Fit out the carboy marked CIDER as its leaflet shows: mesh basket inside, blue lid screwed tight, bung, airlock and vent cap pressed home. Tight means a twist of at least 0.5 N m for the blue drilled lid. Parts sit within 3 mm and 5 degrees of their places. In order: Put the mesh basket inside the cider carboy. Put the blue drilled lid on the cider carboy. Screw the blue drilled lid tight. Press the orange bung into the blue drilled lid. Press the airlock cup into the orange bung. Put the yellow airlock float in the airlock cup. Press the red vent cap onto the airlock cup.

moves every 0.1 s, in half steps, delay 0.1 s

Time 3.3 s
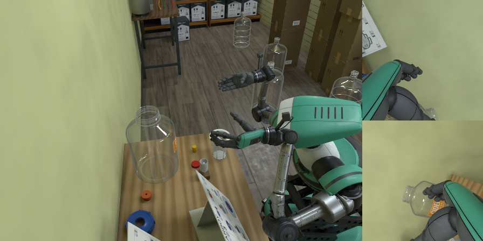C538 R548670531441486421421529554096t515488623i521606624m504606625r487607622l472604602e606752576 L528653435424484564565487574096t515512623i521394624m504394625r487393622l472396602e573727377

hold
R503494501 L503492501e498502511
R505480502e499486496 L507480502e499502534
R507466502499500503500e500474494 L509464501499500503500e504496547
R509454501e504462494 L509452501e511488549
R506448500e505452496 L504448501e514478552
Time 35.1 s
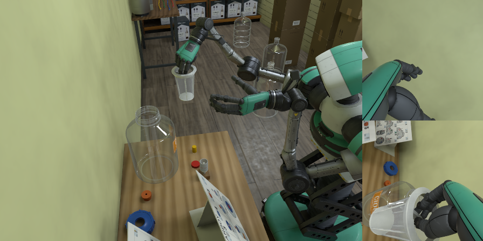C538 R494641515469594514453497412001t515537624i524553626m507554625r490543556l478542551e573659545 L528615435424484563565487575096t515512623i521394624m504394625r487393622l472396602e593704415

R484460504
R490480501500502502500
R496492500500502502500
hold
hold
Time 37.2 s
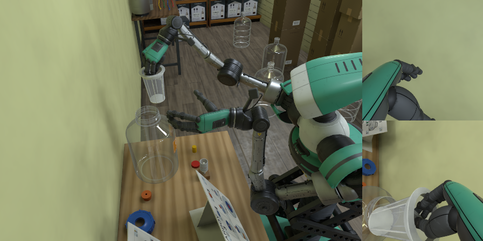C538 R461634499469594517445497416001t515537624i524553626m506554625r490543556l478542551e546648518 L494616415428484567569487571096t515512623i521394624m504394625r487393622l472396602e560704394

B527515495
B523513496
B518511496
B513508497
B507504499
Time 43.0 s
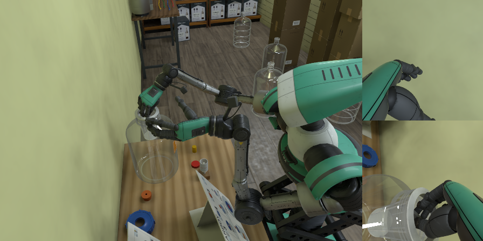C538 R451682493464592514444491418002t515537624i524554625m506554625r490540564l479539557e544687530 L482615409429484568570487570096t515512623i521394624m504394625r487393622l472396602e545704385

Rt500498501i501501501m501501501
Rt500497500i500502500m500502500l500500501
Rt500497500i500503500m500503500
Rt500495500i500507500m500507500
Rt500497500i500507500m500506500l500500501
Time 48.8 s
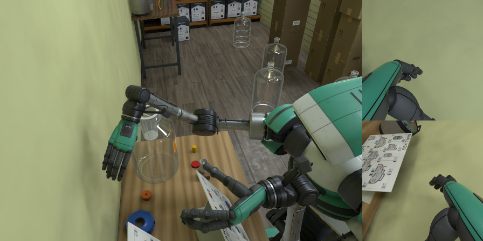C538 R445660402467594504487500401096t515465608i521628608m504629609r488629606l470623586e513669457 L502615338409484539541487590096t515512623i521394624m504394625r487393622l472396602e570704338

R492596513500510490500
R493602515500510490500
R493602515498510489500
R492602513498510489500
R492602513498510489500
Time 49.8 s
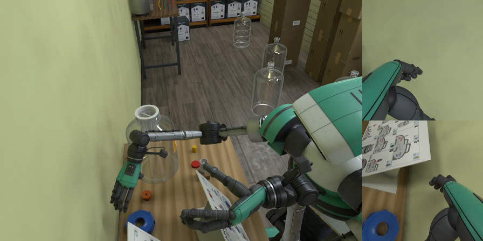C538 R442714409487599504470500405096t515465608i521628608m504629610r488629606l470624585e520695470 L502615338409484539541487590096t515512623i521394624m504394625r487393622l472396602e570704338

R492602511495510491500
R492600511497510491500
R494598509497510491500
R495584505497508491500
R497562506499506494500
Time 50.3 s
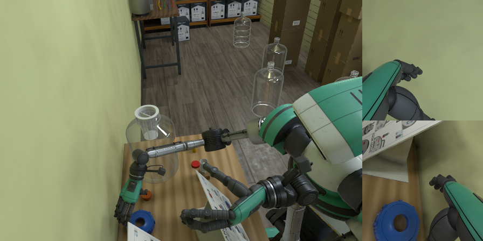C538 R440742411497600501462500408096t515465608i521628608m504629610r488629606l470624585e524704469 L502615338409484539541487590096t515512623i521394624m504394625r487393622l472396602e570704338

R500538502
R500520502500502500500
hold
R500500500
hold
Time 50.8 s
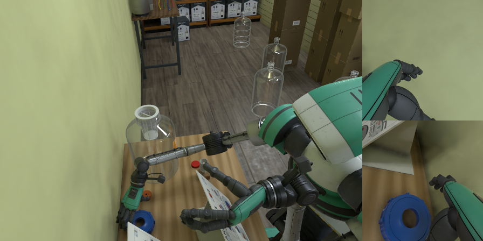C538 R440752412500600500459500409096t515465608i521628608m504629610r488629606l470624585e524706467 L502615338409484539541487590096t515512623i521394624m504394625r487393622l472396602e570704338

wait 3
R500498498
hold
hold
R502498500
hold
R500500500
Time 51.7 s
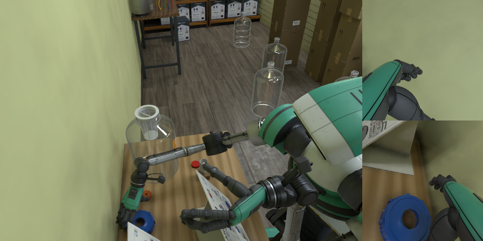C538 R440752412500600500459500409096t515465608i521628608m504629610r488629606l470624585e524706467 L502615338409484539541487590096t515512623i521394624m504394625r487393622l472396602e570704338

R500506498498494500500
R503516496498486500500
R503530496500478500500
R501542494500474500500
R501546494500482500500
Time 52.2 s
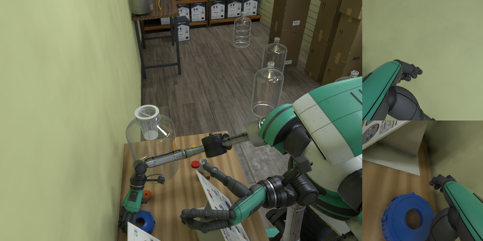C538 R440757411500600500470500404096t515465608i521628608m504629610r488629606l470624585e523706463 L502615338409484539541487590096t515512623i521394624m504394625r487393622l472396602e570704338

R503544496500492500500t500502502i500499501m500497502r500497502l501497503
R502534500i500501500m500499501r500496503
R502522500t500509506i500496502m500497501r500497503l501498503
R500510500t500502502i500497503m500498502
R500504500t500506504i500497502m500498501
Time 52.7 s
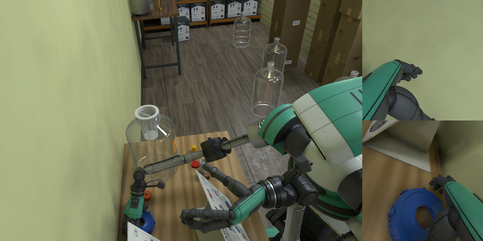C538 R440765410500600500476500403096t515468610i521627609m504627611r488626609l471621588e522706457 L502615338409484539541487590096t515512623i521394624m504394625r487393622l472396602e570704338

Rt500497499i500501500m500500501
Rt500499499i501500500r500497502l501498503
Rt500507504i500495503m500497501r500495503l501496504
Rt501520510i500489506m500493503r500496503
Rt500499500i500500501m500499502l500498502
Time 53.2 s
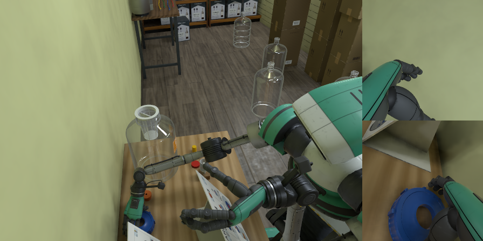C538 R440766410500600500476500403096t515473614i521622612m504624613r488622611l472617592e522706457 L502615338409484539541487590096t515512623i521394624m504394625r487393622l472396602e570704338

R500498500500498500500t500491495i500498503m500496505r500494504l500496504
Rt500488493i500505498m500492508r500489507l500491507
Rm500488508r500488508l500489508
Rm500487507r500489506l500491506
Rt500505503i500495503m500498500r499500500l500502498
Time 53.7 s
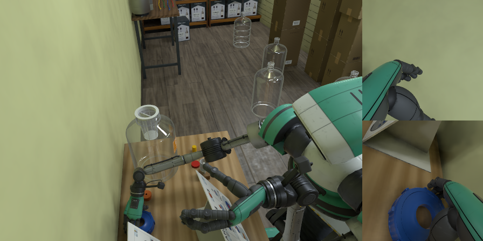C538 R440766410500600500477500403096t515469612i521623613m504613622r488611620l472606601e522706456 L502615338409484539541487590096t515512623i521394624m504394625r487393622l472396602e570704338

Rt500517508i500487506m500498499l500505497
Rt501529512i499481508m500495499r500504498l500504497
Rt501526510i500485506m500492501
Rt501524507i500487505m500485503r500495502l500498501
Rt500525506i500486505m500482503r500494502l500498502
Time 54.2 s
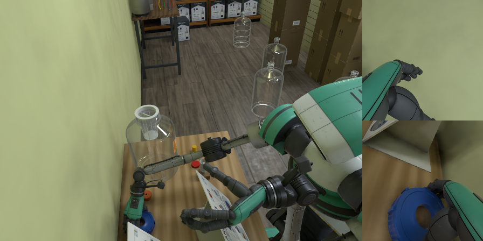C538 R440765410500600500477500403096t516481619i521612619m504613621r488612619l472608599e522705456 L502615338409484539541487590096t515512623i521394624m504394625r487393622l472396602e570704338

Rt499526506i500484506m500481504r500494502l500497503
Rt498529506i500484506m501481504l500496503
Rt497528506
R500500500
R500488500
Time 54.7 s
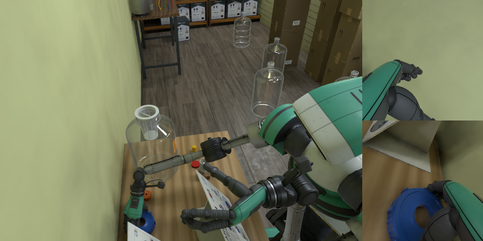C538 R440765410500600499477499403096t517481619i520611621m504611624r488609620l472604602e522705456 L502615338409484539541487590096t515512623i521394624m504394625r487393622l472396602e570704338

R502470502
R505442507
R512418512t497526505i501483505m501480503r499495502
R517404519e504486558
R522398524500500500500e504480560
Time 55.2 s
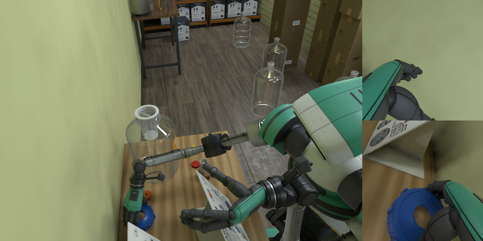C538 R442752412500600500477500403096t516481620i521612620m503612624r488610620l472604603e523705463 L502615338409484539542487590096t515512623i521394624m504394625r487393622l472396602e570704338

R526396525500500500500t495525504m502479502r499494502
R526396525
R526400525
R524406524t495524504r498493502
R519422519
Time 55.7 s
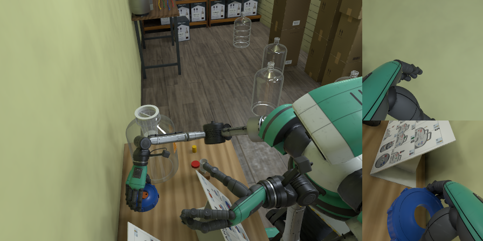C538 R448728418499600500476500403096t516482620i521612620m504612624r488610620l472604603e524700476 L502615338409484539542487590096t515512623i521394624m504394625r487393622l472396602e570704338

R512444512
R507468507
R504486503t494523504m502478503r498492502
R502494500
hold
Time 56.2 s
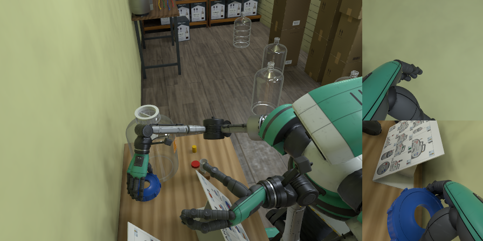C538 R452715421500600500476500403096t516481620i521612620m504612624r488609620l472604603e524696479 L502615338409484539541487590096t515512623i521394624m504394625r487393622l472396602e570704338

R500498500t494522504
hold
hold
R500492500e502492500 L502492500e500494514
R502478500e503482496 L504478503e501482529
R502464502500500502500e505472493 L506466503500500502500e506468536
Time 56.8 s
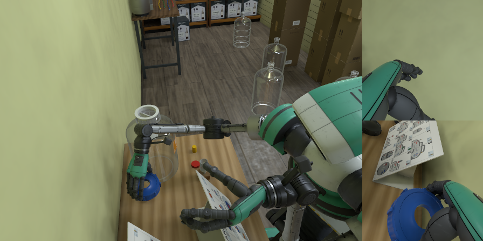C538 R451714421500600500476500403096t515481620i521611621m504612624r488609620l472604603e524695479 L502614338409484539542487590096t515512623i521394624m504394625r487393622l472396602e570704339

R504458503e508464489 L508458503e510460536
R502450500t496522504i501484504m502477502r498492503e506456487 L506450501e510450536
R500446500e506450487 L502446500e506444534
R500454500e506452491 L500454500e510450526
R500460500r497489503e507456493 L500462500e513458520
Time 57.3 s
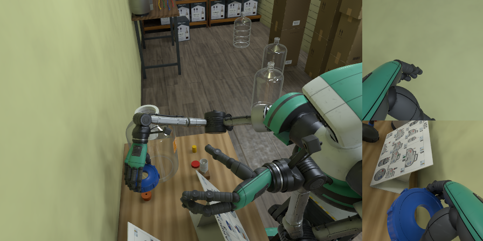C538 R452700421499600500476499403096t515481620i521611620m504612624r488609621l472604603e526685476 L504601339410484540542487590096t515512623i521394624m504394625r487393622l472396602e572691348

R500462500e508458491 L500462500e511458520
R502462500e508458491 L500462500e511458516
R502460500e507456493 L500460498e512458510
R500458498e506454491 L500458498e511456508
R500460498e506456491 L500462500e511458508
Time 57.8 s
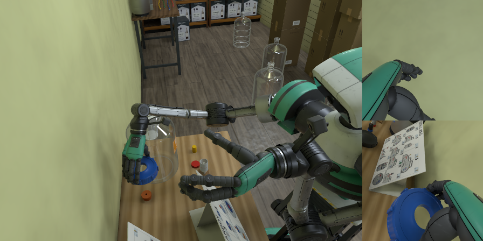C538 R452690421499600500476500403096t516481620i521611620m504611624r487609621l472604603e527672474 L504590338410483539542487590096t515512623i521394624m504394625r487393622l472396602e575680352

R500464500e507458493 L500464500e511462506
R500464500e507456493 L500462500e510460504
R500462500e505456493 L498462500e510458504
R500460500e505456493 L498462500e509458506
R500462500e505456493 L500462498e509458506
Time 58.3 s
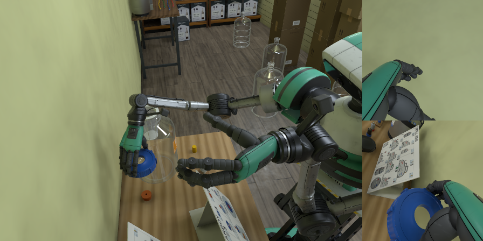C538 R452679421499600500476500403096t516481620i521611620m504611624r487609621l472604603e528660471 L503580338410484540542487590096t515512623i521394624m504394625r487393622l472396602e578668354

R500462500t496522504m502476502r498488503e505456493 L500462498e510458504
R500462500e505456493 L500462498e508458503
R500462500e504458490 L498462498e508458503
R500464498e504458490 L498464500500500498500e508458503
R500472500e505460493 L498472500e511464504
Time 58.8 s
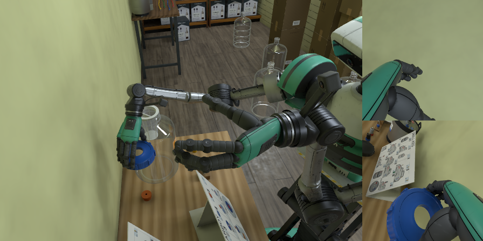C538 R451669421499600500476500403096t517480620i521611621m504611624r488608621l472604603e529648469 L503569338410484540542487590096t515512623i521394624m504394625r487393622l472396602e580657355

R500482500e505472493 L500482498e510478504
R500492500500500498500 L500492498
hold
R500498500 L498500500
hold
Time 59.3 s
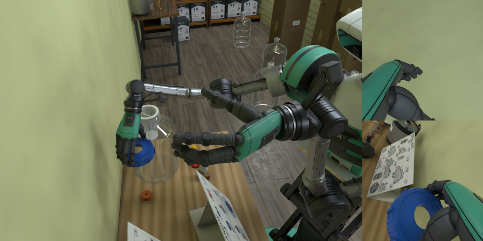C538 R452666421500600500476500403096t517480620i521611621m504611624r488608621l472604603e530642467 L502567338409484540542487590096t515512623i521394624m504394625r487393622l472396602e582652355

hold
R501494516500502502500
R498492534500504502500t494523504i502485504m503476502r497489503
R497492562500508500500
R495490586500510500500
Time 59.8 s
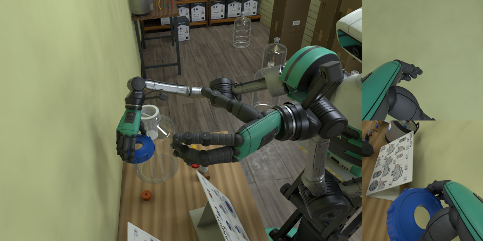C538 R452666426499600500474500403096t517480620i521611620m504611624r488608621l472604603e531643470 L502567338409484540542487590096t515512623i521394624m504394625r487393622l472396602e582652355

R495488603498512502500
R494488608498514502500
R495488613500514500500
R495488611500514500500
R493488610500514500500
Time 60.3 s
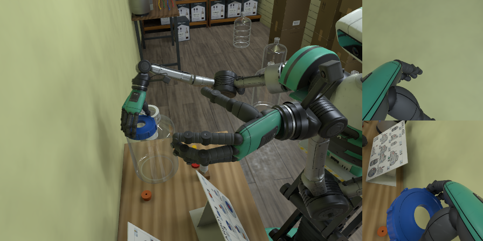C538 R452663454499600499463498407096t517480620i521611620m505611624r488608621l472604603e536643484 L502566338410484540542487590096t515512623i521394624m504394625r487393622l472396602e582652355

R493488610500514500500
R493490610500512502500
R496494609500512502500
R496498595500514500500
R495504574502512500500t493523504i503486504r497488503
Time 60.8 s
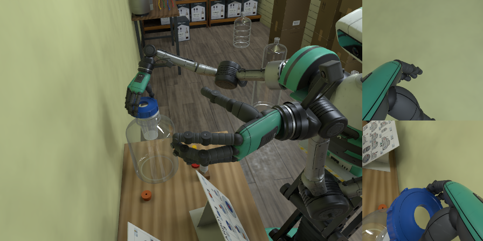C538 R452661484498600498451497413096t517480620i521611620m505611624r488608621l472604603e540638494 L502566338410484540542487590096t515512623i521394624m504394625r487393622l472396602e582652355

R496506546502508500500
R498506522
R501502508500502500500
hold
hold
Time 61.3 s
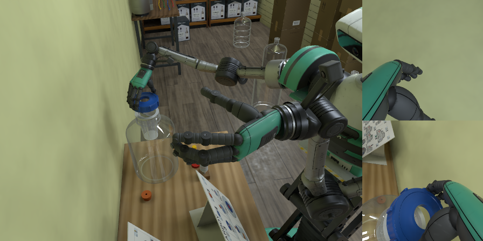C538 R452663493498600498447497415096t516480620i521611620m505611624r488608621l472604603e540635496 L502566338409484540542487590096t515512623i521394624m504394625r487393622l472396602e582652355

R500498500
hold
R500500500
R502506500502500500500m501477502r498488503
R502514500502500498500
R502520502
R500524502500500498500
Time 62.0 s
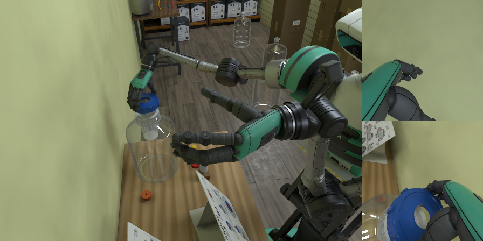C538 R452664493498600499447498415096t516480620i521611620m504611624r488608621l472604603e541636496 L502566338409484540542487590096t515512623i521394624m504394625r487393622l472396602e582652355

R500526500
R502524500
R502520500
R500516500
R500514498
